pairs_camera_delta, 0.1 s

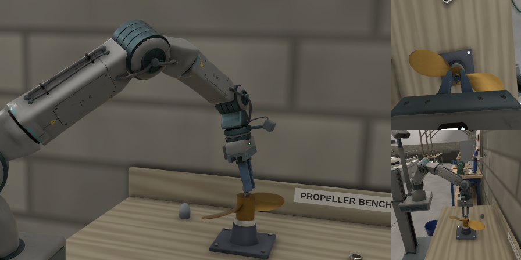R 138 142 1315, 21 98 7, -35 14 -92, 18. Camera 1337, 3 -99 -17

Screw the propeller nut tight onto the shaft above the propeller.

position x=+0 y=+7 z=+1 grip=-18
